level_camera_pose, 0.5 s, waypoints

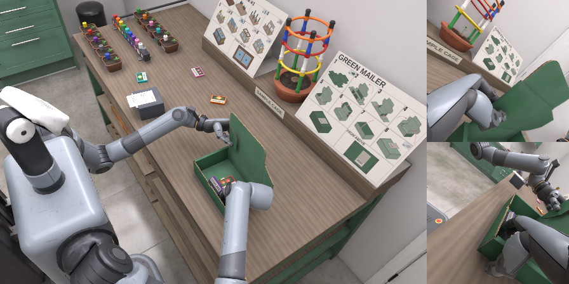R 84 998 565, 3 100 -3, -51 4 86, 57, tips 17 10 123, 27 84 125, 6 83 125, -13 40 67. L 97 880 773, 52 15 -84, -85 0 -53, 2, tips 16 -28 123, 23 -46 123, 6 -47 123, -13 -41 58. Base. Camera 1819, 2 75 66, 100 -2 0
R521750391503600497449504586057t500500500i500500500m500500500r500500500 L524720443552515416415500447002t500500500i500500500m500500500r500500500 B500500500

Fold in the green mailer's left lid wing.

R521751391504600495449506586058t499501500i500503500m500501500 L522720444552515416415500447006t500503499i500497501m500497500r500501501
